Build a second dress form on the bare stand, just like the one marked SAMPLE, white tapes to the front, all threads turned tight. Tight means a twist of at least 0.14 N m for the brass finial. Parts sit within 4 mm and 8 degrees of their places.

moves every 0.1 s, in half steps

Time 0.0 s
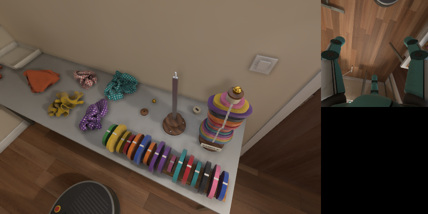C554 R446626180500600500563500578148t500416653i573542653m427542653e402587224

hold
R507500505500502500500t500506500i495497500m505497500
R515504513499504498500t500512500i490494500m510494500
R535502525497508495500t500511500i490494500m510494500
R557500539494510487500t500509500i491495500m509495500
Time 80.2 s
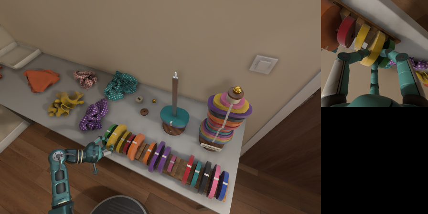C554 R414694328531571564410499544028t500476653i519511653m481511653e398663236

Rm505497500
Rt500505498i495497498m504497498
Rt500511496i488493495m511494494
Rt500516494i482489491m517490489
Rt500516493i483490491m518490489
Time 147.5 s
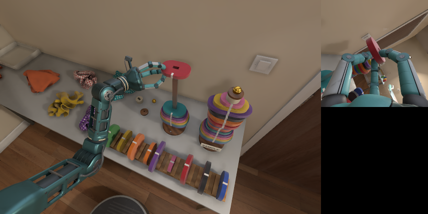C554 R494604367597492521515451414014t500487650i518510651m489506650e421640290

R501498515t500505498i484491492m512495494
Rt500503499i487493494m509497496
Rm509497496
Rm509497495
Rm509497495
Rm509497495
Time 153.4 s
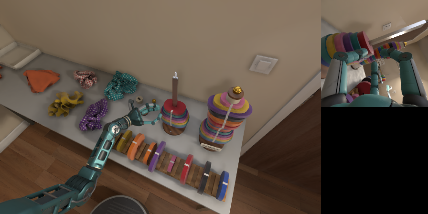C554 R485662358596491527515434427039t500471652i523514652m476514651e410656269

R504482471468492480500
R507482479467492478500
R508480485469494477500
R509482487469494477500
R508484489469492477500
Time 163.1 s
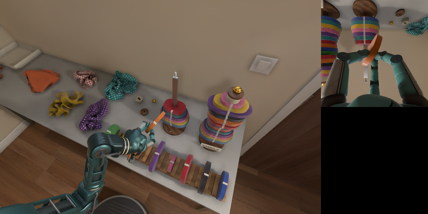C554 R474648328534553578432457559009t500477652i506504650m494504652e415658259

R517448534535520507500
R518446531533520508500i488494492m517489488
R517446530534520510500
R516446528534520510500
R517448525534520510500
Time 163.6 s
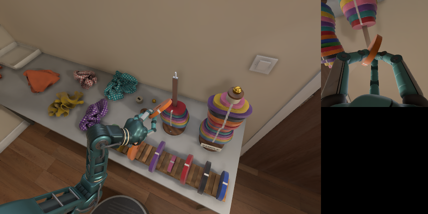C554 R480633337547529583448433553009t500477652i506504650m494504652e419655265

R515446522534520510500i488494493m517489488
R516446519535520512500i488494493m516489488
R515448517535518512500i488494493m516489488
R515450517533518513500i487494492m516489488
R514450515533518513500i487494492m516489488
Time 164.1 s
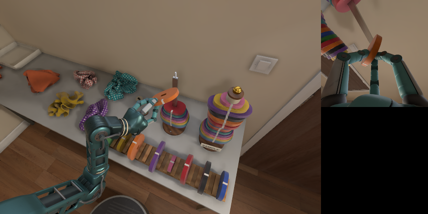C554 R484619342560510580464414537009t500477652i506504650m494504652e422652271

R512450512534518515500i487494492m516489488
R514452515532518515500i487494492m516489488
R516456523530520516500i487494492m516489488
R519458539529522517500i487494492m516489488
R524464557526522521500i487495492m516489488
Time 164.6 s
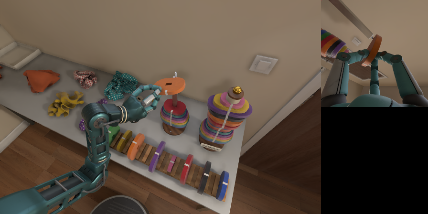C554 R488608346571499571480404518009t500477652i506504650m494504652e425646280

R525468570522522523500i487495492m516489488
R526472572520520522500i487495492m516489488
R522476563515516517500i487492491m517490488
R534490555511512513500
R539506543
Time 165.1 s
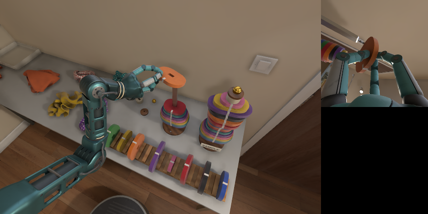C554 R490598360583501556500400502007t500479649i507504650m494503651e427634294

R541514529502502504500
R543518519
hold
hold
hold
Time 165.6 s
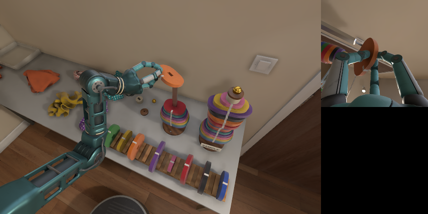C554 R490597362583502555502400500007t500479648i507504650m494503651e427632296

hold
hold
R535520512
R527518509
R513512505
R502506499
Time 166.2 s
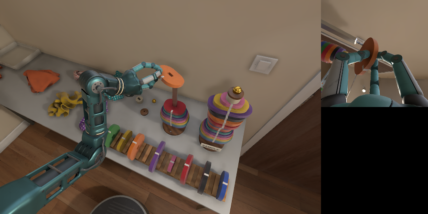C554 R490597361584503555503400501007t500479649i507504650m494503651e427632296

R494500496
R491496495
R490494498
R492498497
Rt500515494m516491490
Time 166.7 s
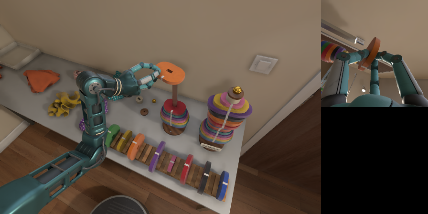C554 R488597360584502555502400501008t500477651i506504650m495503651e425633296

hold
hold
R502502499
R502500499
hold
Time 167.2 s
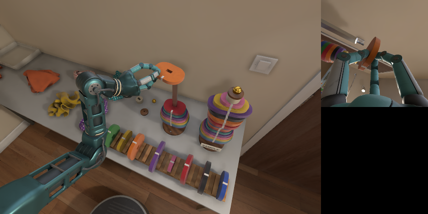C554 R488597360583502555502400501008t500477651i506504650m495503651e425634295

hold
hold
R504502500499494498500t500515493m515491489
R512502501501488497500
R521502503502480495500m514490490
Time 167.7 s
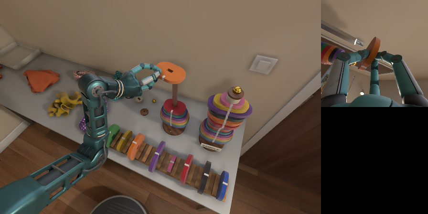C554 R489597361581501559501400501008t500477651i506504650m495503651e426634294

R527502505502472495500
R529506508501472493500
R527506509502478495500m514490490
R519508511501488497500m514490490
R511504508m514490490
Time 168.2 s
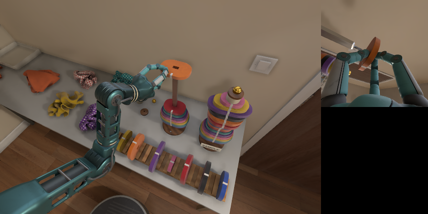C554 R495599363568497573497400499008t500477651i506504650m495503651e433636289

R503502505t500516493m513490491
R501500502m513490491
Rm513490491
Rm513490491
Rm513490491
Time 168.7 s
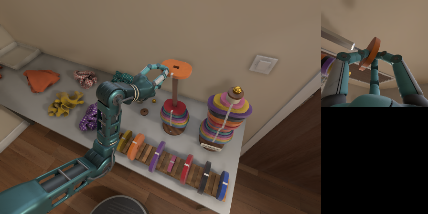C554 R495599364568497573497400499008t500477651i506504650m494503651e433636289

Rm513490491
Rm513490491
Rm513490491
Ri487492491m513490491
R500504500m513490491
R500510500m513490491
R498520501m513490491
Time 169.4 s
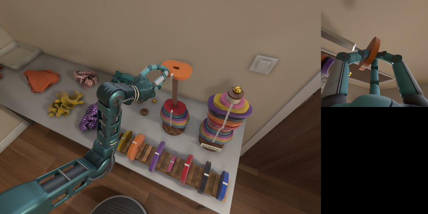C554 R495600364568497573497400499008t500477651i506504650m494503651e433636288

R498528501t500516492m512490491
R498536501i487492492m512490491
R500540500i488492492m512490491
R500540500i488492492m512490491
R499538498i488492491m512490491
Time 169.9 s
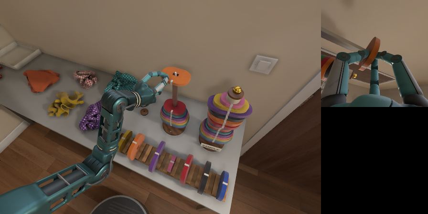C554 R495610364568497573497400499008t500477651i507504650m494503651e430641284

R499528498i488492491m512490491
R500518500i488492491m512490491
R500508500i488492492m512490491
Ri488492492m512490491
Rt500516492i488492492m512490491
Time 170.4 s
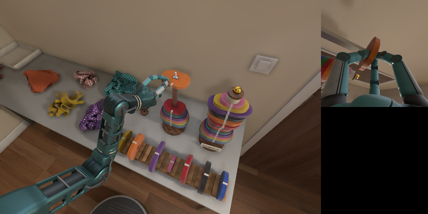C554 R495613364568497573497400499008t500477651i507504650m494503651e429643282

Ri488492492m512490491
Rt500513494i491494494m509492493
Rt500504498i497498498m503497498
Rt500499500i501500500m499500500
Rt500499500i501501500
Rt500499500i502501500m498501500
Ri502501500m498501500
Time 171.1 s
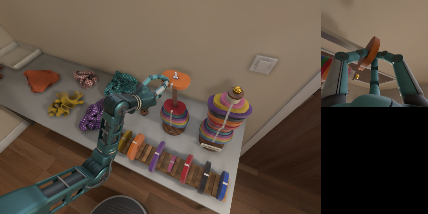C554 R495613364568497573497400499013t500473652i508505650m493504652e429643282

Rt500496500i507504501m493504500
Rt500488500i519511501m481511500
Rt500485500i523514501m478513500
Rt500490500i515508501m485509500
Rt500497501i505503501m494504501
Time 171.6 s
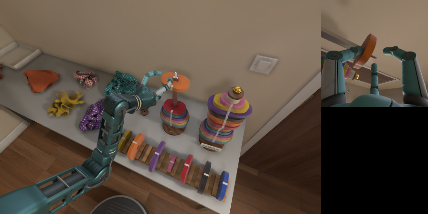C554 R495613364568497573496400499055t500458652i529517652m472516652e429643282

hold
Rt500501500
hold
hold
Rt500501500
hold
hold
Rt500501500
hold
Rt500502500
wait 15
Rt500501499
hold
hold
hold
hold
Rt500502500
hold
hold
hold
hold
hold
hold
Rt500501501
hold
R500500500
R500504500t500502500
R500510500
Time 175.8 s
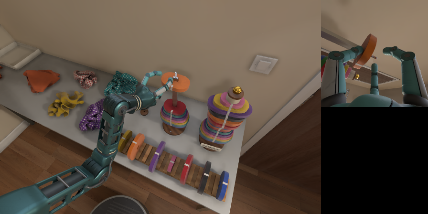C554 R495613364568497573497400500054t500460653i528516652m472516653e429643282

R500526500
R500544500t500500499
R500564500t500499499
R500580500
R499590498t500499500
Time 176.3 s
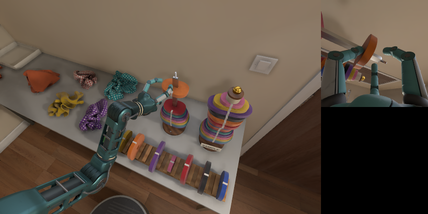C554 R495626364568497573497400499053t500460652i528516652m472516653e425648277

R499594498
R497594499
R496590497
R492576493
R487556486
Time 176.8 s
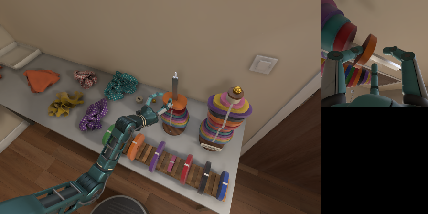C554 R494649363568497573496400499054t500459652i528516652m472516653e420654269

R480534478
R477516476
R479504479
R486502485
R494500492t500501500
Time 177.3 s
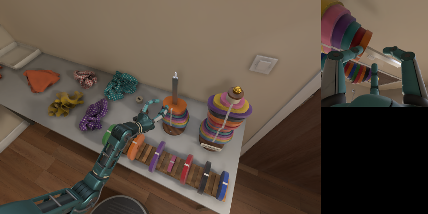C554 R490653358568497573496400499054t500460652i528516652m472516653e415657263

Rt500503500
R500500500t500504500
Rt500505500
Rt500504500
Rt500502500i498499500m502499500
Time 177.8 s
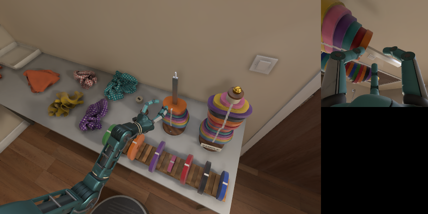C554 R489654358568497573496400499050t500464652i528516652m472516653e415657263

R505496493497496499500t500505500
R513490485493494499500t500503499i496498499m504498499
R523484471487488497500t500511497i487493495m513492495
R535478458481484494500t500501500i499499500m502499500
R544482454475482490500t500507498i493496497m508495497
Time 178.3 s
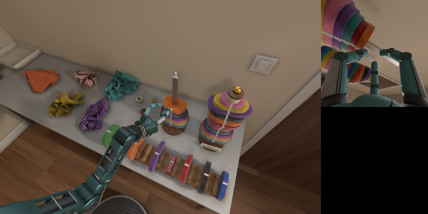C554 R493651353562502578494400508031t500473651i520511650m481511650e418657261

R549486458471482487500t500497502i506504503m493504503
R549498465472482485500i505503502
R551508473472484480500m493504502
R550518475472484480500
R549518473472484478500
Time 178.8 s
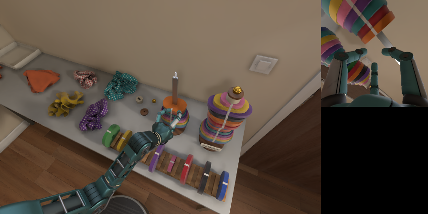C554 R506651344551514585477407529042t500471653i525515652m474515653e427654261

R549520469472484480500
R549522467471484481500
R549524463471484481500
R547524459469484482500
R544526454470484484500
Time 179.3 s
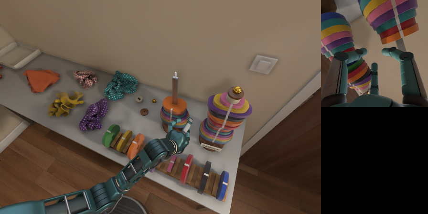C554 R517657336542527587458421545043t500471653i526515652m474515652e435651260

R545526451468484485500
R544528445468484485500
R543526443469484486500
R541528438468484489500
R540528436466484490500
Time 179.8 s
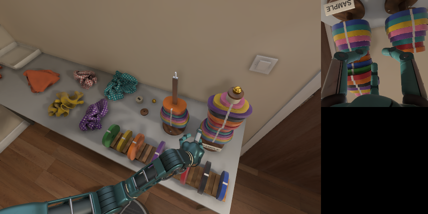C554 R529665321533548581440444557043t500471653i526515652m474515652e442648257

R539528430466484490500
R537528426466482490500
R535526422467482492500
R532526420468482494500
R530524416466484494500
